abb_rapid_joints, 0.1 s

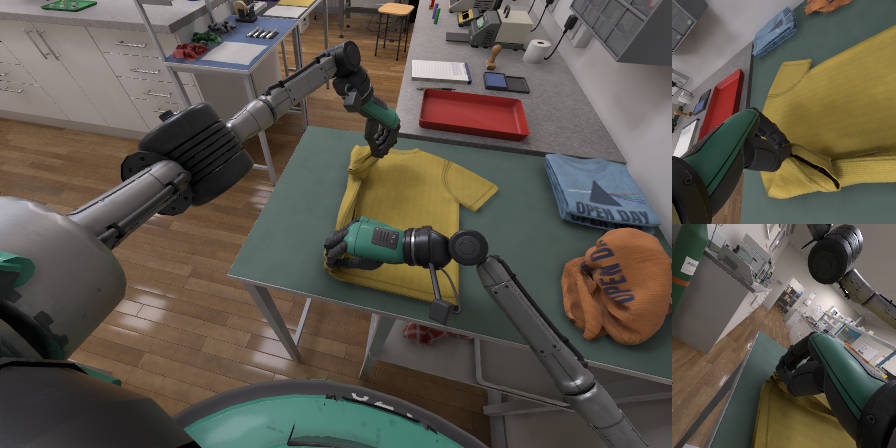R joints 16 25 -40 112 79 -56 -53, 332 86 941, 0 52 -85, 1 85 52, 0, tips 15 51 119, 21 56 125, 4 56 125, -12 51 121, -28 53 109. L joints 74 10 -56 36 81 -72 -56, 636 69 968, -2 7 -100, -32 95 7, 0, tips 16 -47 122, 17 -58 127, 4 -52 124, -12 -49 122, -28 -51 109. Torso joints 334. Base. Head 15 50. Camera 93 20 1383, 59 17 -79, 26 -97 -1
T_ROB_R: MoveAbsJ [16.3,25.3,-40.1,111.8,79.5,-55.7,-53.4], vmax, fine, tool0;
T_ROB_R: g_MoveTo 0.0;
T_ROB_R: Set_thumb [15.0,50.8,118.9];
T_ROB_R: Set_index [20.5,55.7,124.6];
T_ROB_R: Set_middle [4.4,55.7,124.7];
T_ROB_R: Set_ring [-12.4,51.2,121.3];
T_ROB_R: Set_little [-28.0,53.3,109.0];
T_ROB_L: MoveAbsJ [73.6,10.0,-55.5,36.1,81.1,-71.9,-55.6], vmax, fine, tool0;
T_ROB_L: g_MoveTo 0.0;
T_ROB_L: Set_thumb [16.3,-47.3,121.6];
T_ROB_L: Set_index [16.8,-58.2,126.5];
T_ROB_L: Set_middle [4.0,-52.2,123.7];
T_ROB_L: Set_ring [-12.3,-49.0,121.8];
T_ROB_L: Set_little [-27.7,-51.2,109.0];
Set_torso [333.9];
Set_base [0.0,0.0,0.0];
Set_head [15.1,49.9];

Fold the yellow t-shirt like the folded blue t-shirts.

T_ROB_R: MoveAbsJ [14.7,26.3,-38.5,111.3,82.8,-55.2,-57.2], vmax, fine, tool0;
T_ROB_R: Set_thumb [18.8,65.4,111.0];
T_ROB_R: Set_index [20.1,41.7,118.5];
T_ROB_R: Set_middle [4.5,49.3,121.5];
T_ROB_R: Set_ring [-12.4,51.6,121.2];
T_ROB_R: Set_little [-27.9,53.3,109.0];
T_ROB_L: MoveAbsJ [74.0,5.8,-55.6,32.1,80.4,-70.2,-56.4], vmax, fine, tool0;
T_ROB_L: Set_thumb [18.7,-68.6,110.2];
T_ROB_L: Set_index [19.6,-36.8,118.2];
T_ROB_L: Set_middle [4.7,-47.4,121.3];
T_ROB_L: Set_little [-27.6,-51.2,109.0];
Set_base [0.1,-0.1,0.0];
